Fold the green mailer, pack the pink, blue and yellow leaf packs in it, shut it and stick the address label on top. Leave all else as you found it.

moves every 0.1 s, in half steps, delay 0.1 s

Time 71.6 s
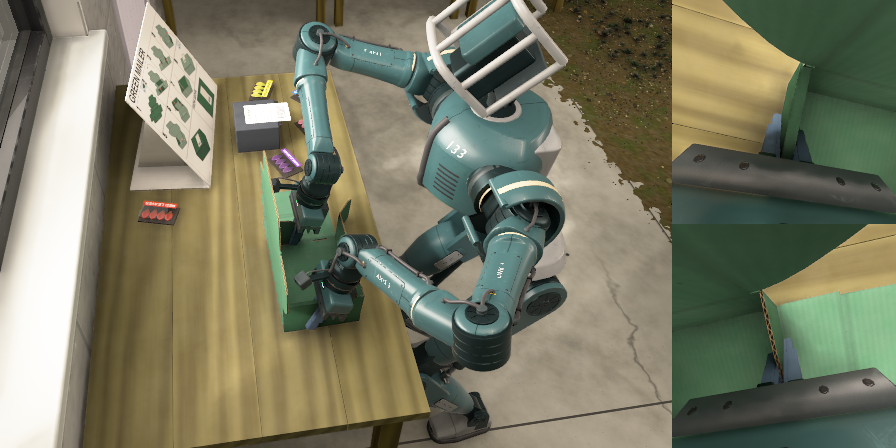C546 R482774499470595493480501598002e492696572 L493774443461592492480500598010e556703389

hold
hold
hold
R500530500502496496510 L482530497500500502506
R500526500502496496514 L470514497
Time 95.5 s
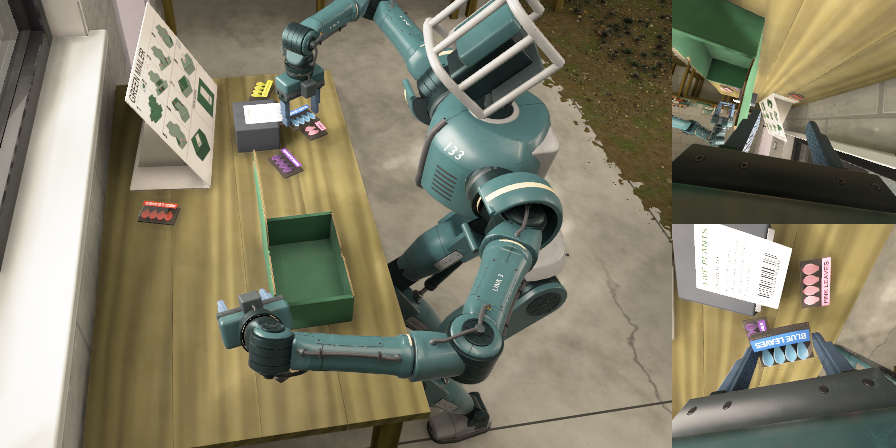C546 R485749575500600501580499559075e528699636 L464731425470553579406500465063e554711389

R506498388498512500500e436452428
R506498388498512502500
R506500386498512502500
R508500386498512500500
R508500388498512500500
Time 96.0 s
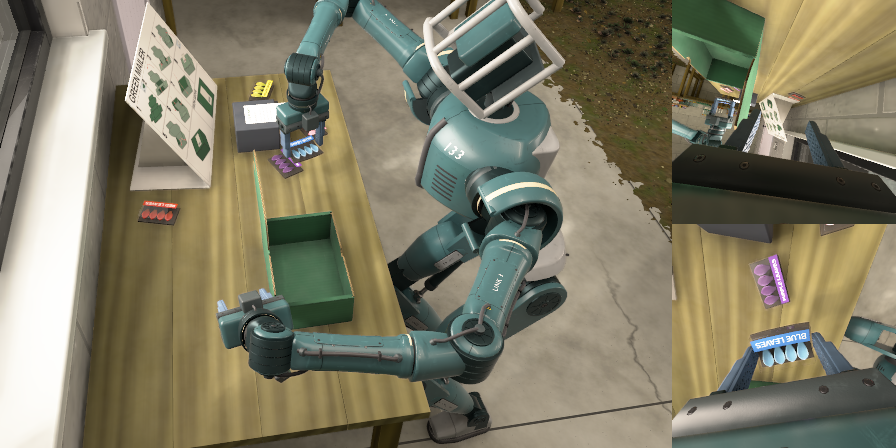C546 R487748545500600501587500550075e510687616 L464731425470553579406500465063e554711389

R506500388498512500500e461472397
R508500388498512500500
R508498390500512502500
R508498388498512502500
R506500388498512500500
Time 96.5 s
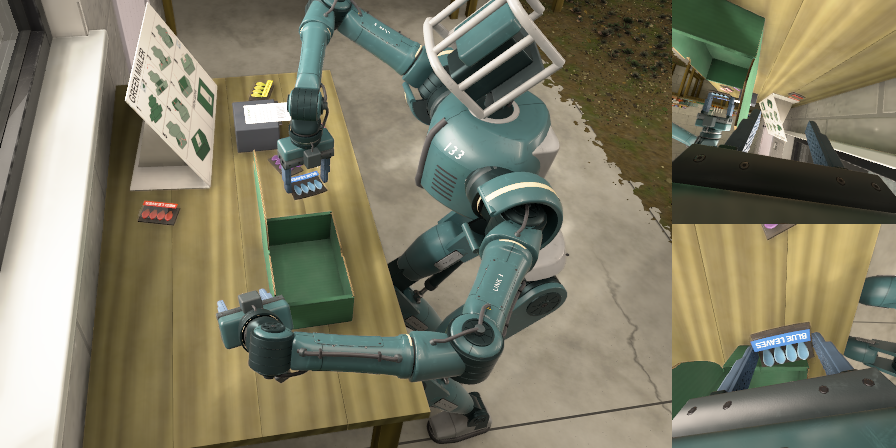C546 R490748515500600501592500539075e500681588 L464731425470553579406500465063e554711389

R506500388498514500500e497498392
R508500388500514500500e504500390
R508498390500512502500e511506392
R508498390498512502500e517512393
R506498390498512500500e525518395
